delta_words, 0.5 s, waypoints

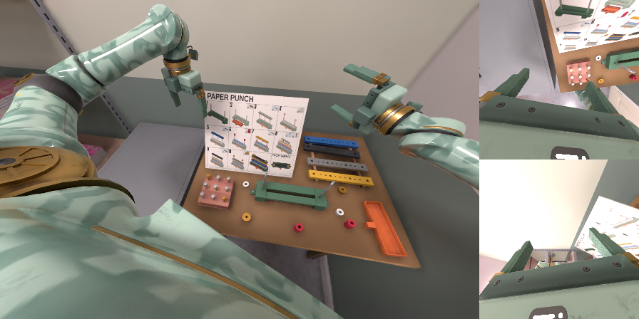R 276 223 410, -46 0 89, 21 97 11, 110. L -167 315 472, 0 100 0, 85 0 -53, 110. Base. Camera 654, 0 78 62, 100 0 0

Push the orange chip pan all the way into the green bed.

R right 140 down 80 away 5 tipnear 35 cw 30 tipleft 16 L right 0 B500500500
